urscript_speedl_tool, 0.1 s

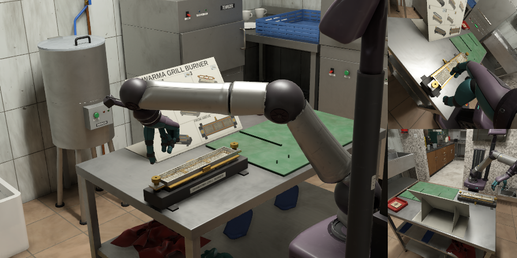R -120 582 1335, 0 100 1, 45 0 89, 62, tips 15 8 124, 24 85 125, 6 85 126, -10 40 66, -21 39 60. Base. Camera 751, -2 36 93, 100 5 0

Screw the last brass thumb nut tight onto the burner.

speedl(in_tool([-0.115, -0.028, -0.053, 0.00, 0.01, 0.50]), a=5)
rq_move(91)
set_thumb([0.000, 0.000, 0.000])
set_index([0.000, 0.000, 0.000])
set_middle([0.000, 0.000, 0.000])
set_ring([0.000, 0.000, 0.000])
set_little([0.000, 0.000, 0.000])
set_base([0.000, 0.000, 0.00])
